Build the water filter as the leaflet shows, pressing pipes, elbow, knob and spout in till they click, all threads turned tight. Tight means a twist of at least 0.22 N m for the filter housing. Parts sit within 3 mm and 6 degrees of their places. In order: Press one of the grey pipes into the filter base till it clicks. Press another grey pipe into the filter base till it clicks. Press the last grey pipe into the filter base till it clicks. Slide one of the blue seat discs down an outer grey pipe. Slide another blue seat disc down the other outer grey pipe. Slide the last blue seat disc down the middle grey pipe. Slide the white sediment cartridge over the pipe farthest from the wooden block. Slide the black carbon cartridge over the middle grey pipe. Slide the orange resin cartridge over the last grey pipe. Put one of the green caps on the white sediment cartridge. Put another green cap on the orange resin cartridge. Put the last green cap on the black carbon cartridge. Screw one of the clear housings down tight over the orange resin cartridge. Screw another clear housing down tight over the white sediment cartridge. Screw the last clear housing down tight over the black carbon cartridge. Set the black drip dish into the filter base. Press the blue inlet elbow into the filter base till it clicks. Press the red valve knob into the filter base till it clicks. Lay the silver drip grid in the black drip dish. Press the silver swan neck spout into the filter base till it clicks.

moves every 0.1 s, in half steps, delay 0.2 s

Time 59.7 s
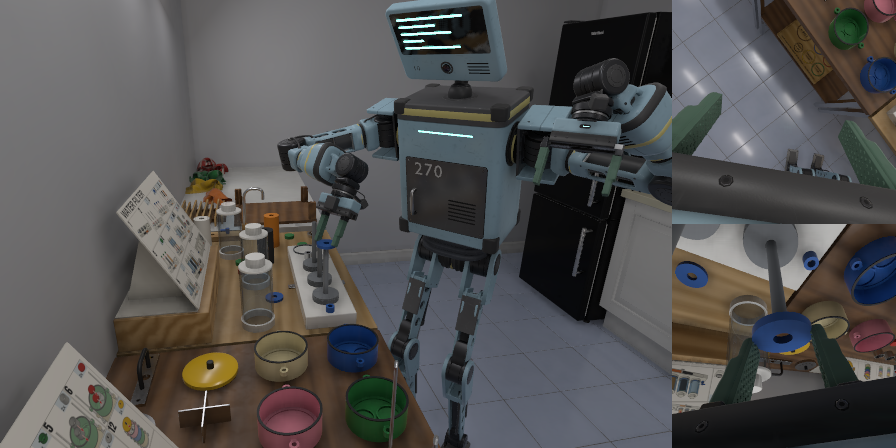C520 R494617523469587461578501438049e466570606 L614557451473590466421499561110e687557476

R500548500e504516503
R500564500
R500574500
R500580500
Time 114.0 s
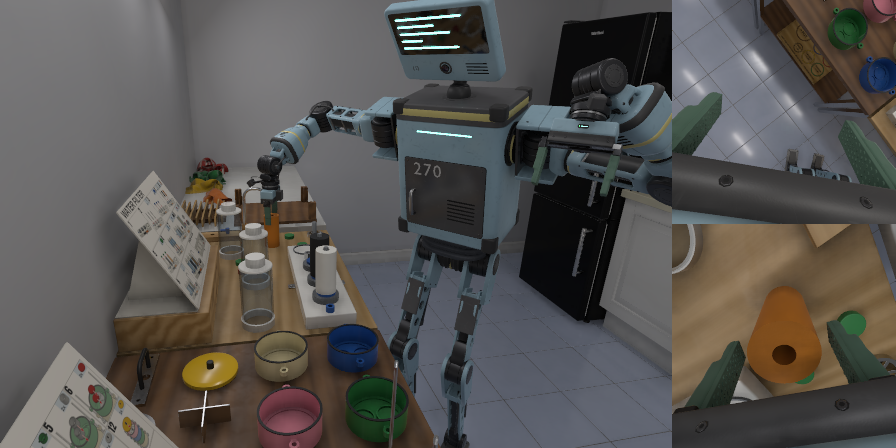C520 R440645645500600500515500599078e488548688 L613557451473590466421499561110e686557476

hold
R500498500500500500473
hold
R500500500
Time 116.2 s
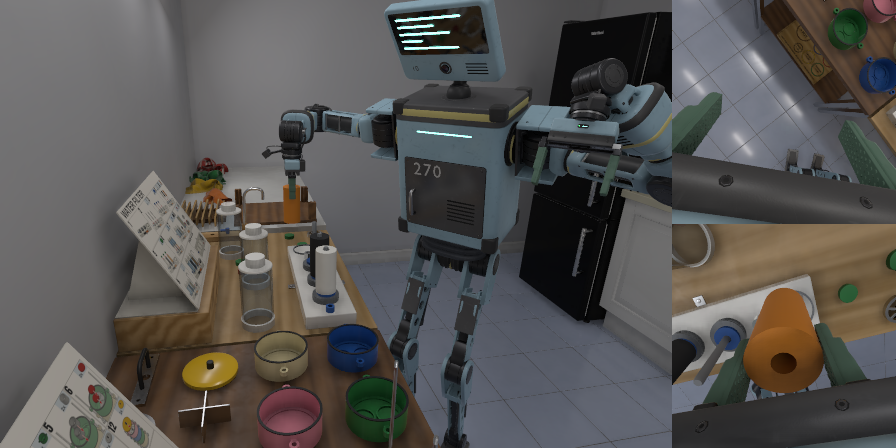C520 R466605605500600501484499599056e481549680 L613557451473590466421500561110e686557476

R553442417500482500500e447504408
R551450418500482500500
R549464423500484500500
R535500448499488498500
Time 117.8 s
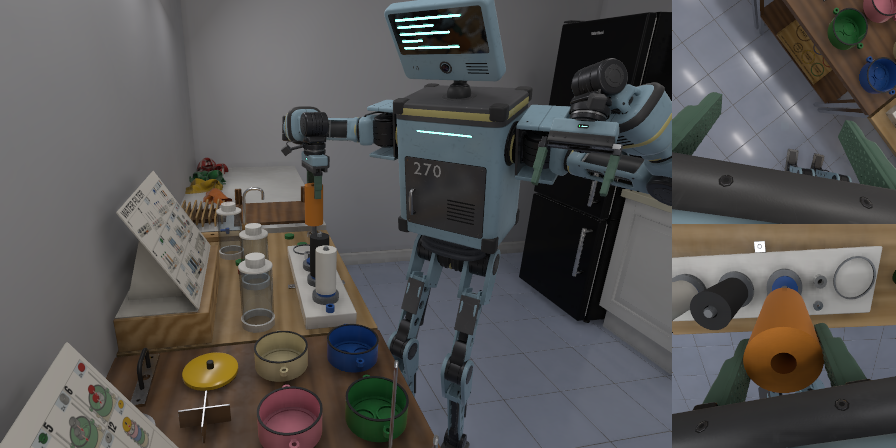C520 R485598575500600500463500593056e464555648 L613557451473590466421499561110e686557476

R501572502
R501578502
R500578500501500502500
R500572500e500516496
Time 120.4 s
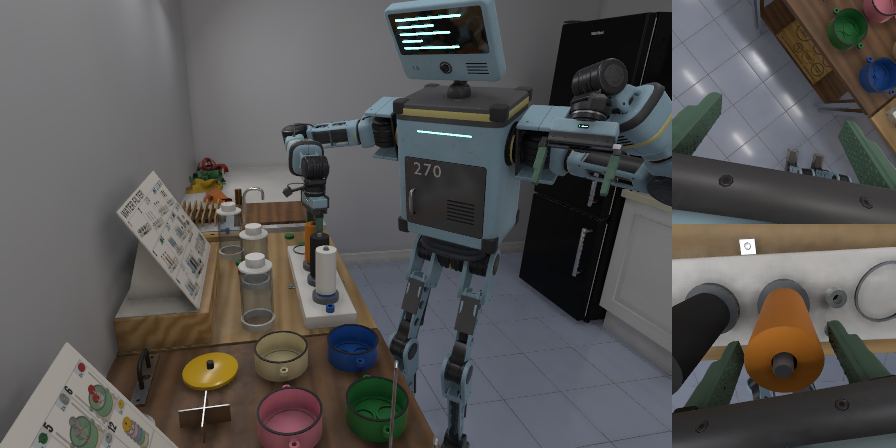C520 R485629575500600500463500593078e465564648 L613557451473590466421499561110e686557476

R500432504
R498410510500502500479
R491428537500512500500
R485480574500526500500
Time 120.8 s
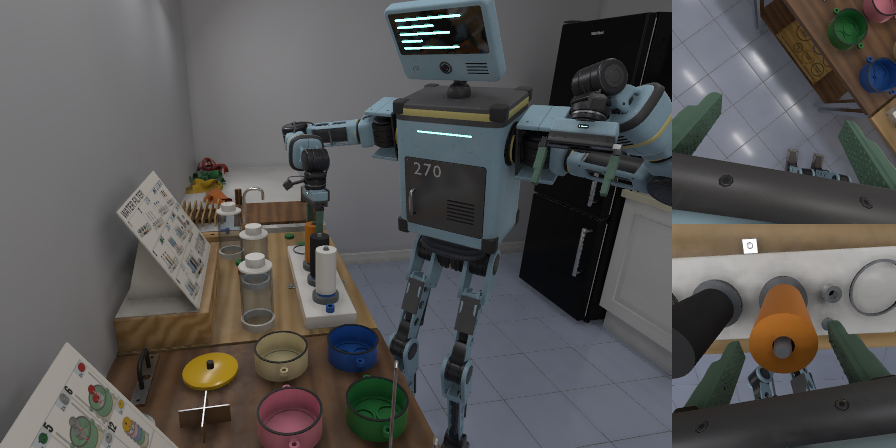C520 R485621576500600500463500593078e465561649 L613557451473590466421499561110e686557476

R478520597499532498500
R478540602499532498500
R479546599500532500500
R478548597502534499500
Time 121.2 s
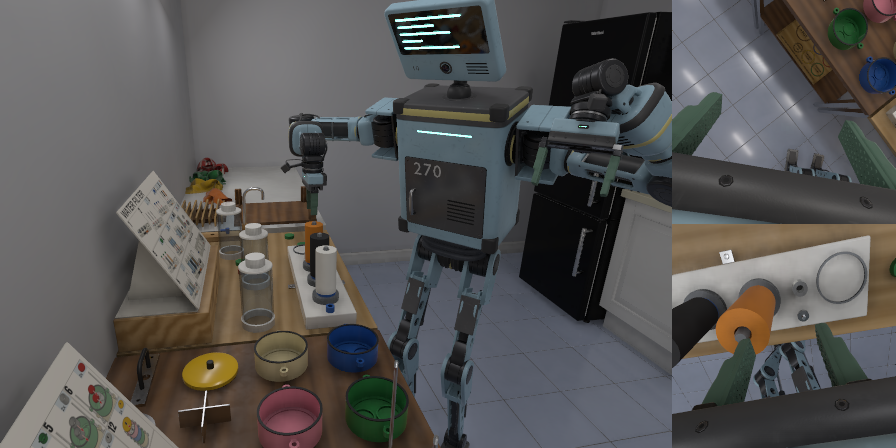C520 R481615592500600500481500598057e474553671 L613557451473590466421499561110e686557476

R476548598502534499500e563468572
R477546600500532500500
R479548599500532500500
R480548596500532500500
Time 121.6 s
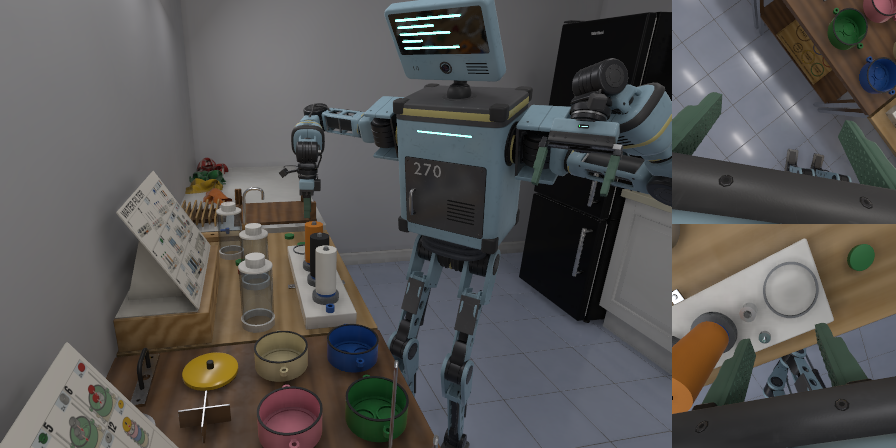C520 R477624610501600500503499600057e484548683 L613557451473590466421499561110e686557476

R480558592500530500500
R482570582501526502500
R485584565501522502500e498508501
R490592547500516500500e478522486
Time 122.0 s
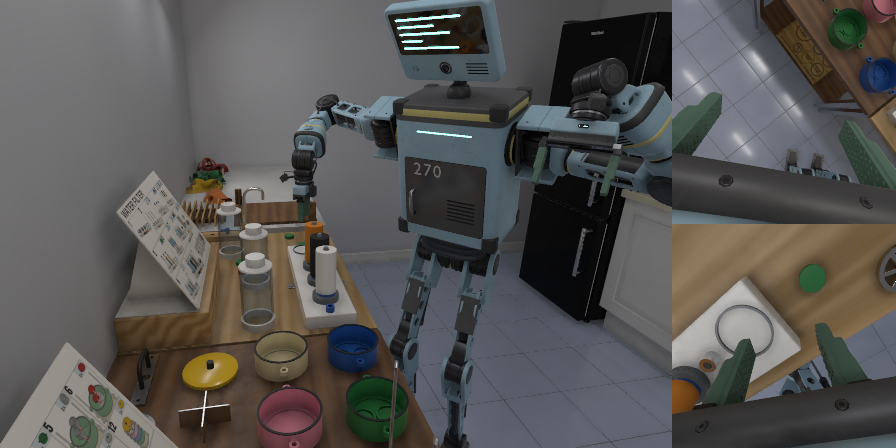C520 R472638633501600500529500596057e496540693 L613557451473590466421499561110e686557476

R493584528500508500500e467524478
R497568512e469526477
R498540501
hold
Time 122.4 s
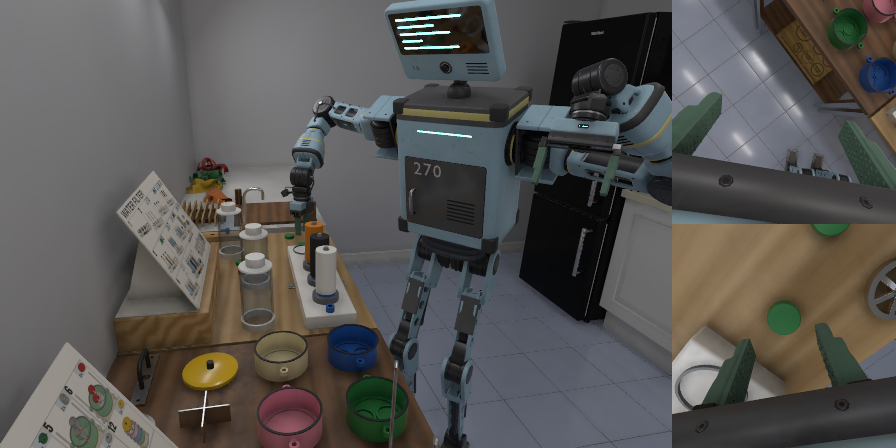C520 R470656642500600500539500592057e490545689 L613557451473590466421499561110e686557476

R500502500500502500500
hold
hold
R501508497
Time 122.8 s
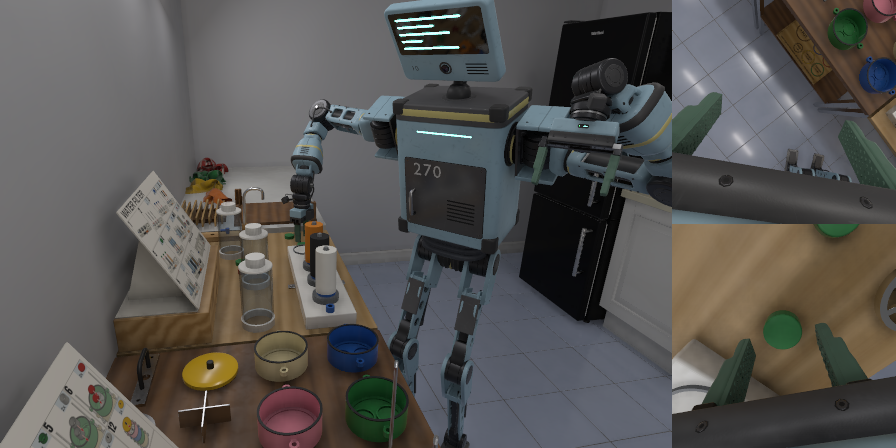C520 R470660643500600500539500592057e489546688 L613556451473590466421499561110e686557476

R501522497
R501532497
R501532497
R501522497
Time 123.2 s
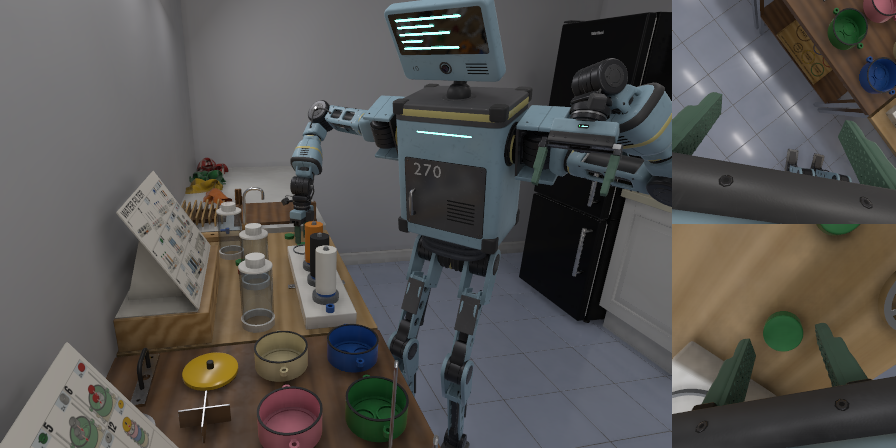C520 R470663642500600500539500592057e487548686 L613557451473590466421499561110e686557476

hold
R500502500
R500500500498500501476
hold
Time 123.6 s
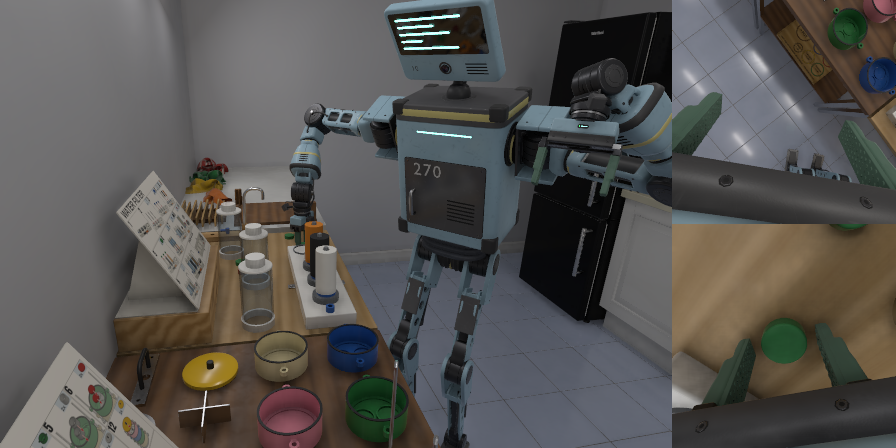C520 R470667642501600500539500592057e485550685 L613557451473590466421499561110e686557476

hold
hold
hold
hold
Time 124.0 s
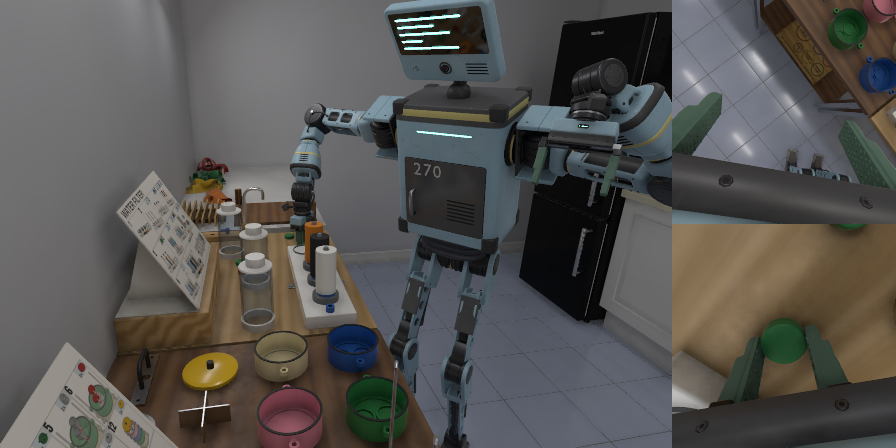C520 R470667642500600499539501592039e485550685 L613557451473590466421499561110e686557476

R500472500
R499442498
R502416495e543466535
R503400488e551466537
R506394475e546472531
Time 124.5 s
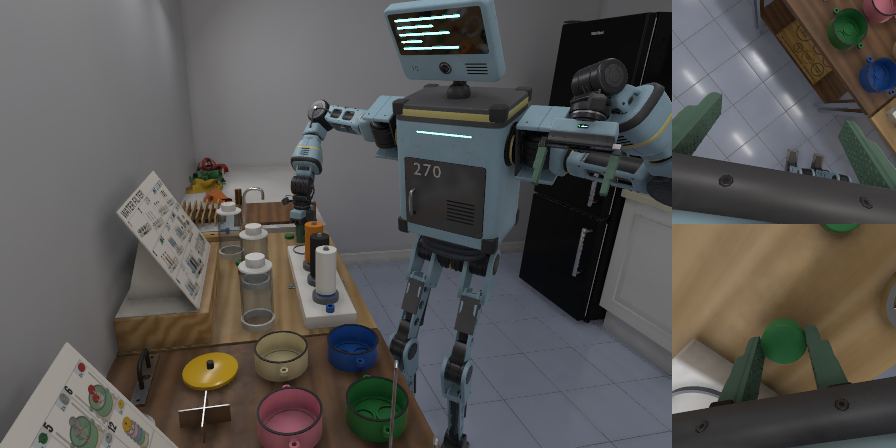C520 R470656641500600499539501592039e491545690 L613556451473590466421499561110e686557476

R509394464502500499500e535480521
R510398451e519490511
R512408437e497502499
R515420421
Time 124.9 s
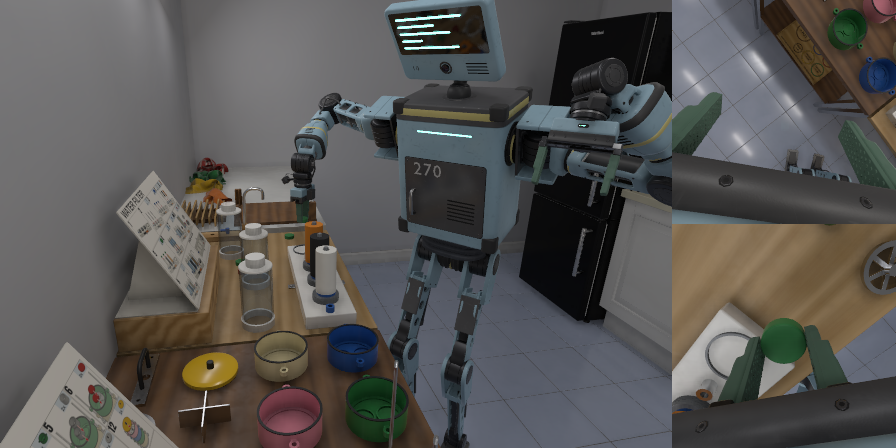C520 R472633634500600500539500592039e499540695 L613557451473590466421500561110e686557476

R519432411
R519446402
R521458397
R523468391
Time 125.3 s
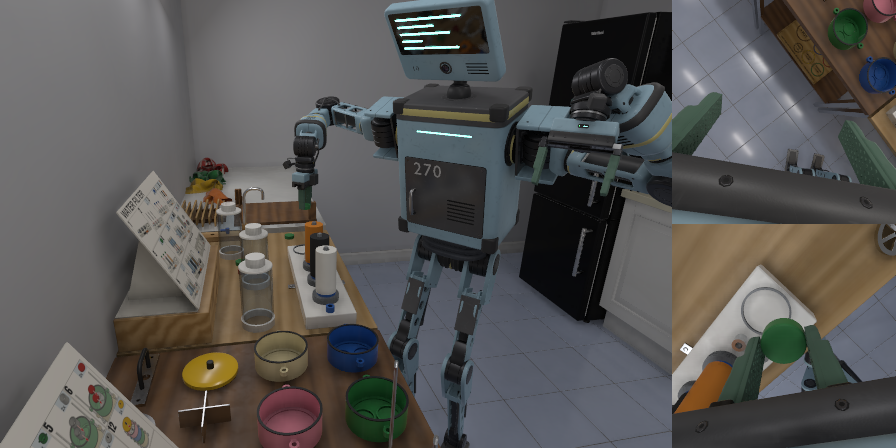C520 R476618616500600501539500592039e490544689 L613557451473590466421500561110e686557476

R523478391
R522484389
R524488389
R524488389e445534378
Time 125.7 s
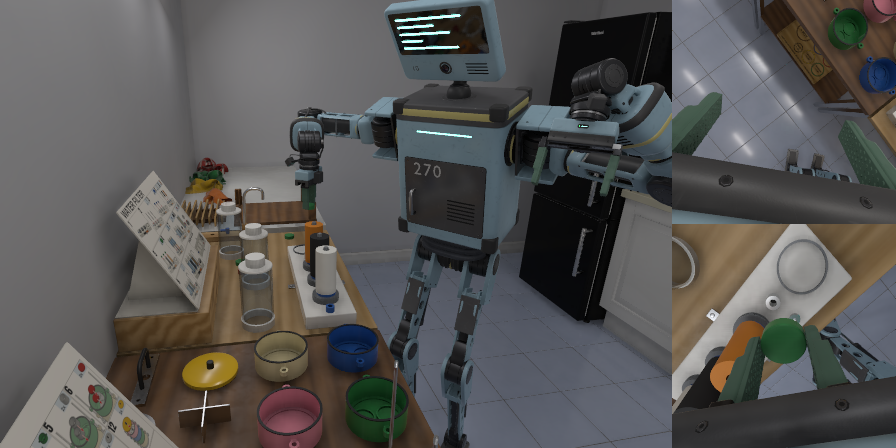C520 R481612592500600501539499592039e472554668 L613557451473590466421500561110e686557476

R523488391e459524378
R524488389e469520375
R523490391
R523490391
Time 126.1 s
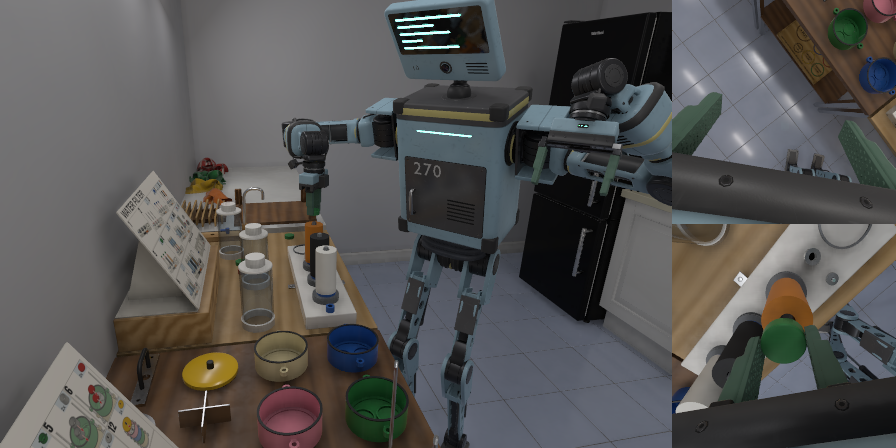C520 R486610568500600501539499592039e463560641 L613556451473590466421500561110e686557476

R525488390
R524488389
R523490391
R523500396
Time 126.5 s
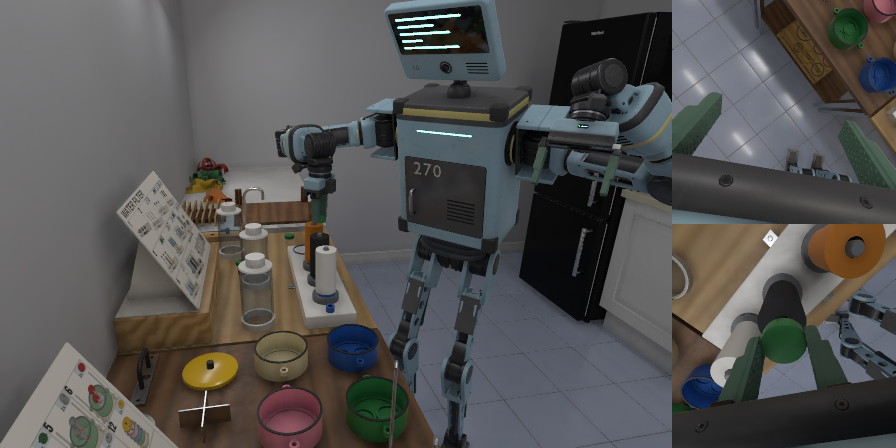C520 R490608547500600501539499592039e462563621 L613557451473590466421500561110e686557476

R520512404
R512532438
R505542473
R499532494
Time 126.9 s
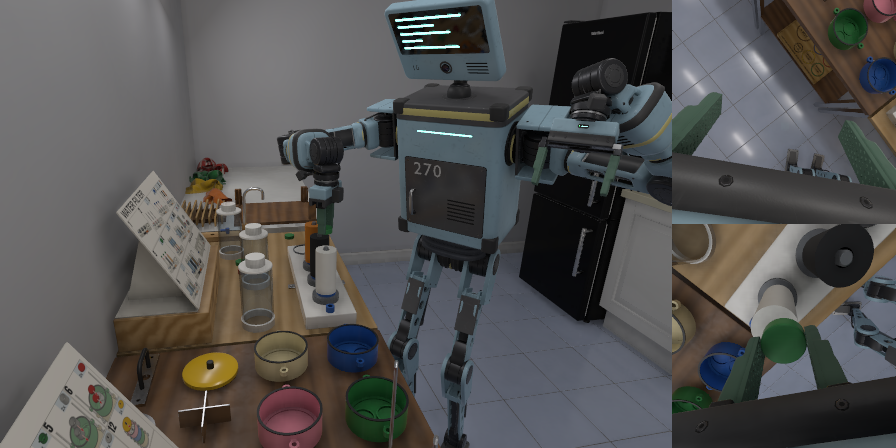C520 R495610525500600501539499592039e468564596 L613557450473590466421499561110e686557476

R500510500
hold
hold
R499510498
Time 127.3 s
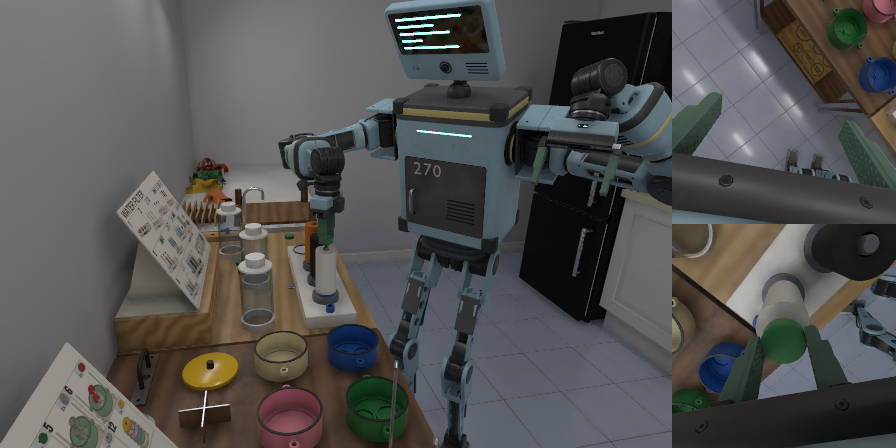C520 R495614524500600500539500592039e468566595 L613556451473590466421499561110e686557476

R499518498
R499520498
R501516497500502500500
R502514499
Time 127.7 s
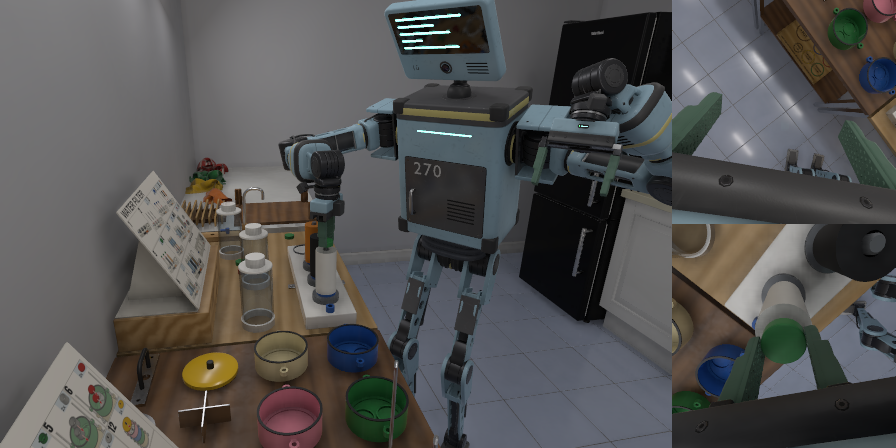C520 R495617524500600501539499592039e468567595 L613557451473590466421499561110e686557476

R500514500500500500500
hold
hold
R500502500
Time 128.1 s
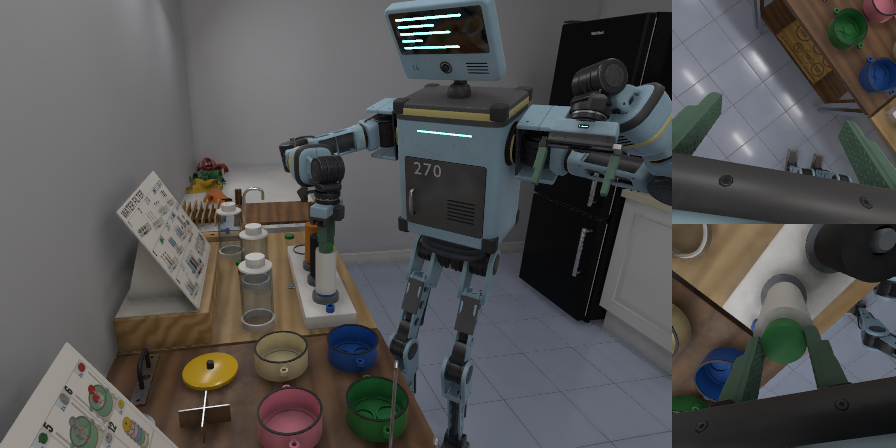C520 R495620524500600500540500592039e469569595 L613557451473590466421499561110e686557476

hold
R500502500500500500518
hold
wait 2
R500494500
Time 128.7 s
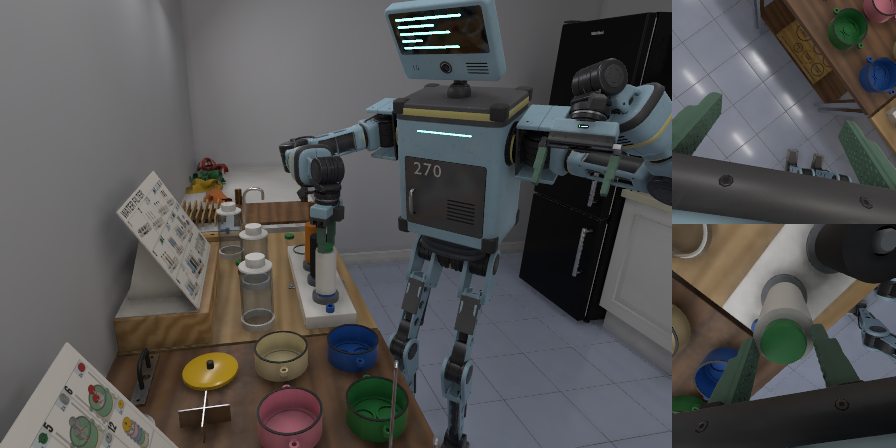C520 R495620524500600500540500592057e469569595 L613557451473590466421499561110e686557476

R500474500
R499452503
R490436520501500502500
R479436544502500504500
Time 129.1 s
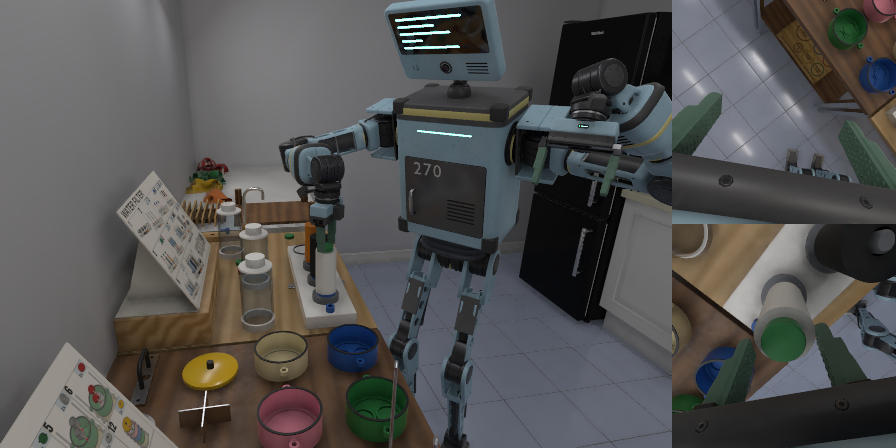C520 R495616524500600500539500592057e468567595 L613557451473590466421499561110e686557476

R464466568503500505500
R455500586503500507500
R452518594506500508500
R450520595504500509500e483492595
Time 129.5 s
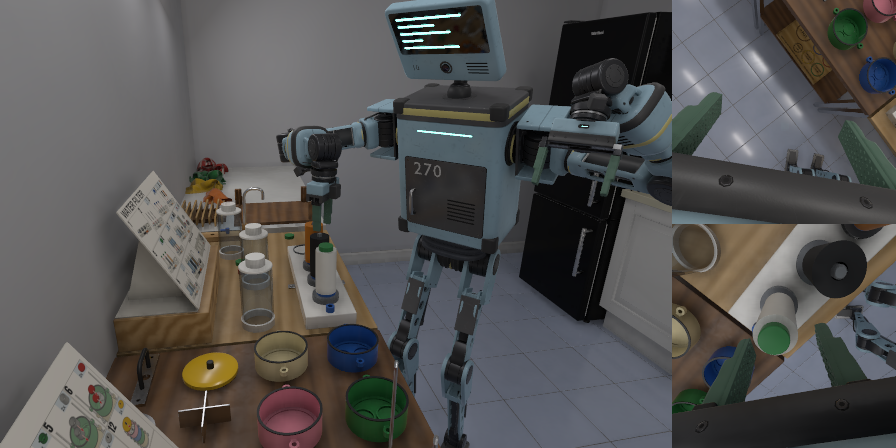C520 R491606532497600501539500592057e465562602 L613557451473590466421499561110e686557476

R450520593504500509500
R446520590504500509500
R441522589504500509500
R436522584504500509500
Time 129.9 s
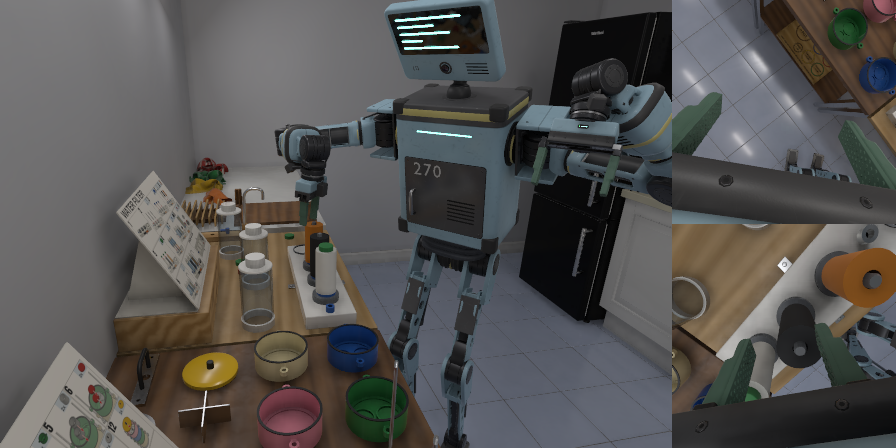C520 R479611555490599504539500592057e461561628 L613557451473590466421499561110e686557476

R431520578504500509500
R425520574504500509500
R420522570504500509500
R417520562504500509500
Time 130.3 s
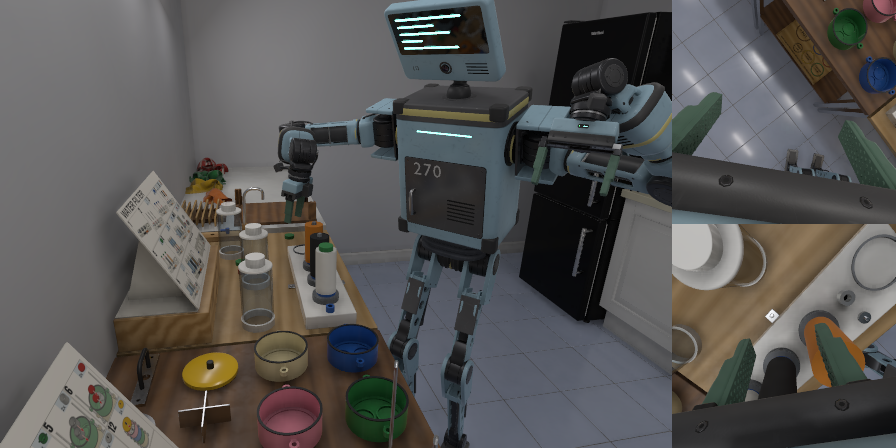C520 R464615573483598507539500592057e464560647 L613557451473590466421499561110e686557476

R412520558504502509500
R411522554504500509500
R409528551504500509500
R412534547504500509500
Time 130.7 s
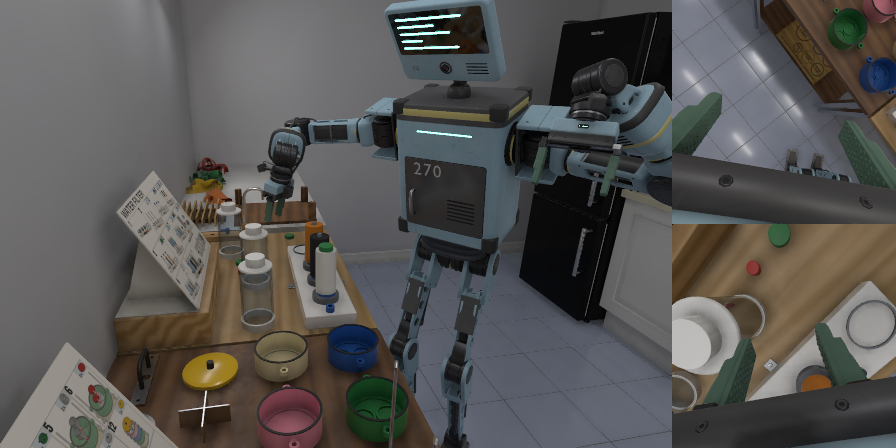C520 R448619585478597510540500592057e466559655 L613557451473590466421499561110e686557476

R420548541503500507500
R427562537503500507500
R440578531502500508500
R455588522e494514483
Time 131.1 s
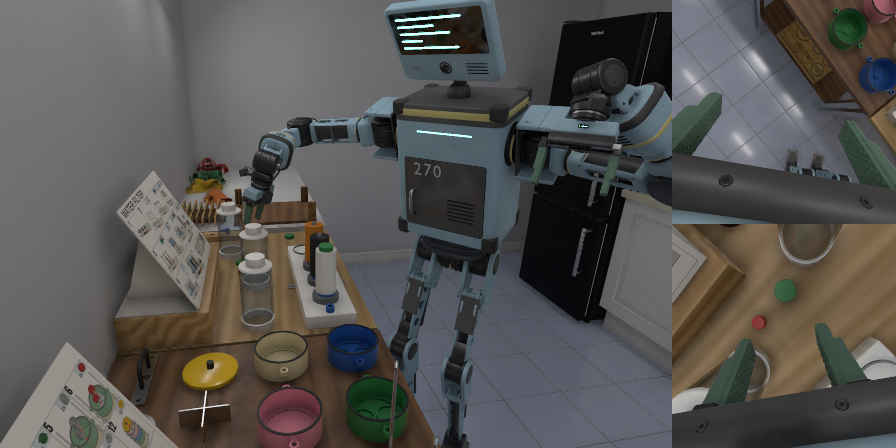C520 R427629596472595513539499592057e468560659 L613557451473590466421499561110e686557476

R471596514502500504500e491520473
R483592506e493528472
R495580503e497532475
R497556499
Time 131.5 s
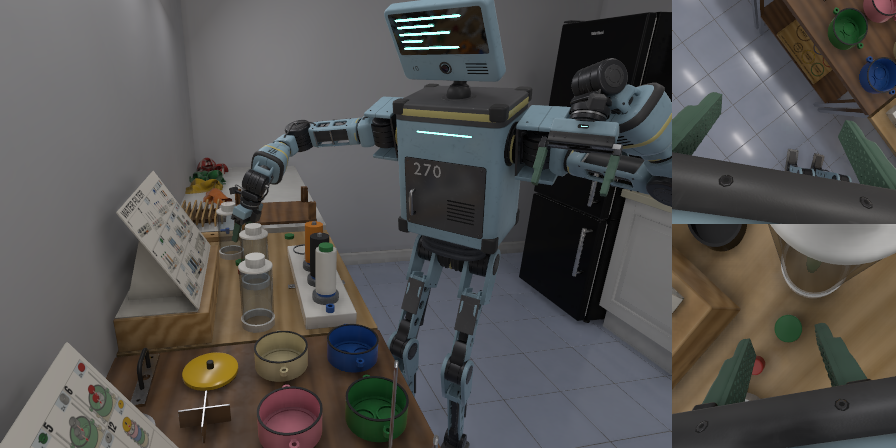C520 R418648601469594514540499592057e467565654 L613557451473590466421499561110e686557476

R501530497
hold
hold
R500498500
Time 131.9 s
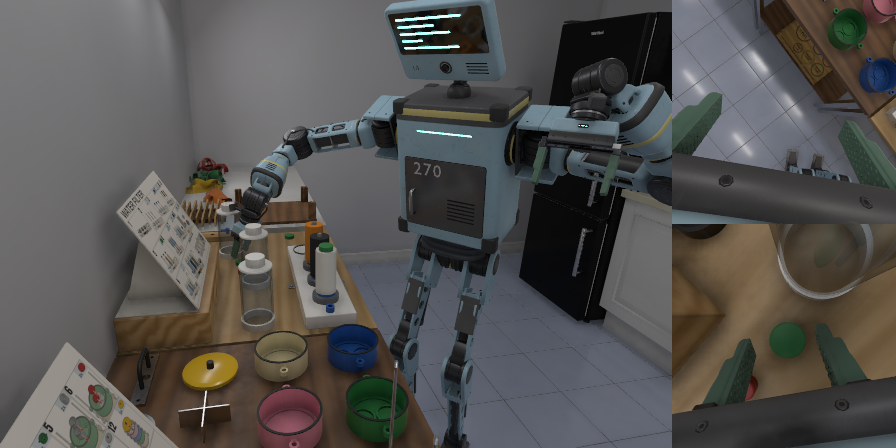C520 R418658601469594514540499592057e466568651 L613557451473590466421499561110e686557476

R500502500
R500516500
R498530501498498501500
R498536501
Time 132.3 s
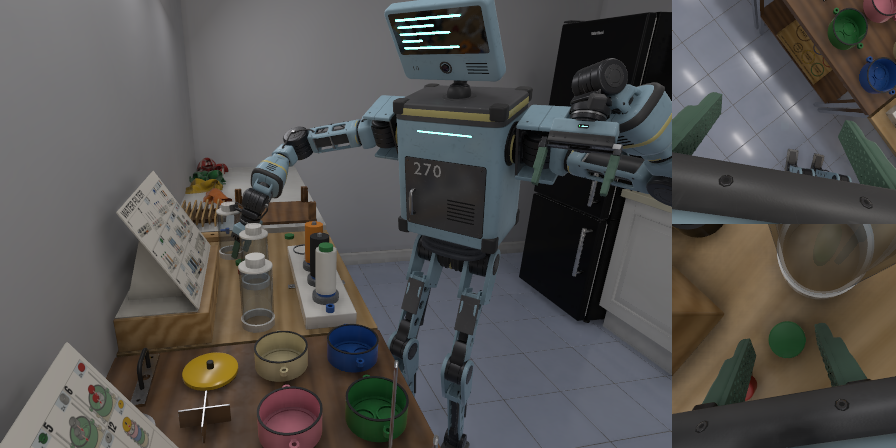C520 R418660601468594514540500592057e466569651 L613557451473590466421499561110e686557476

R499532503
R501520502
R502508499499500498500
hold
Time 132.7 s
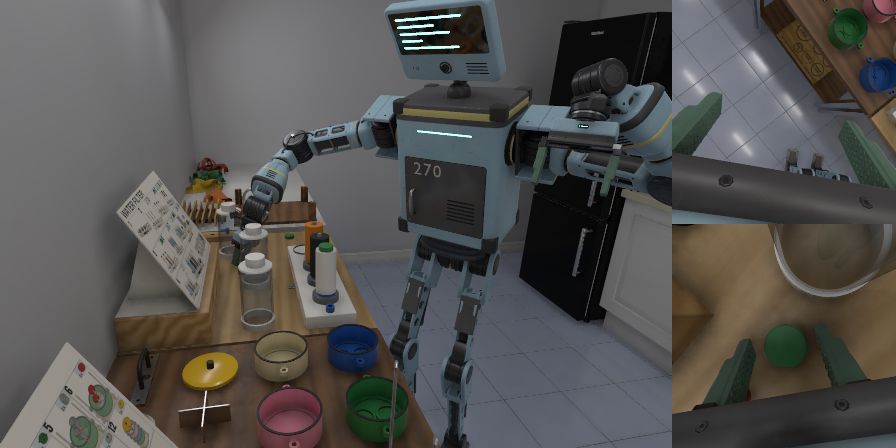C520 R417666601468594513539500592057e467572649 L613557451473590466421499561110e686557476

R500500500500500500476
hold
hold
hold
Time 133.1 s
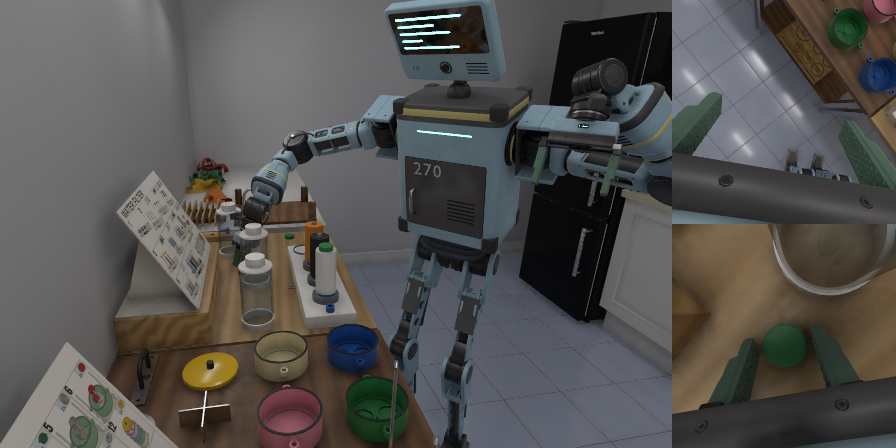C520 R418666601468594513539500592040e467572649 L613557451473590466421499561110e686557476

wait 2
R500474500
R502448499
R511424495500502500500
R524410490500504500500
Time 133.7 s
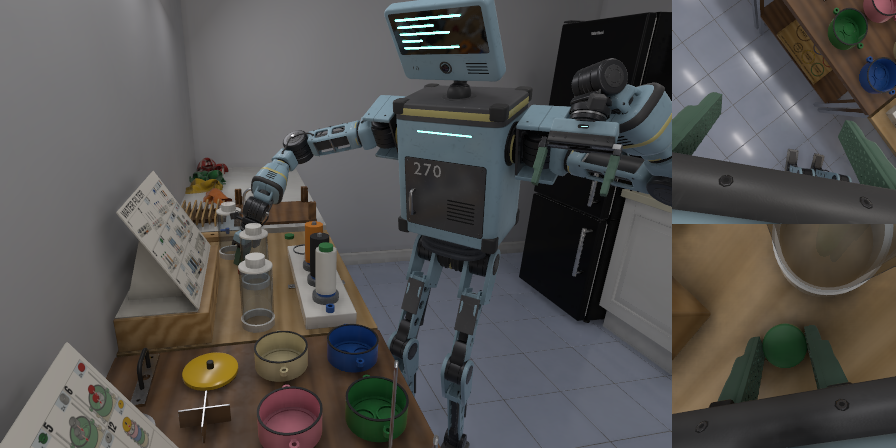C520 R418664601468594513539500592039e467571650 L613557451473590466421499561110e686557476

R540408485500506500500
R553414481500506500500
R567426474500508500500
R576438470499510498500
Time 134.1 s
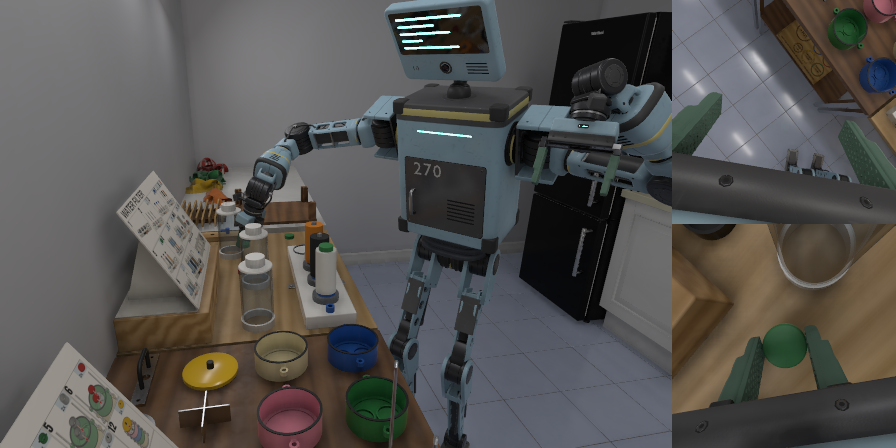C520 R423646599468594513541501591039e467564656 L613556451473590466421499561110e686557476

R583446469501510497500
R584446466502510499500
R585448465500510500500
R588450466500512500500e488494470
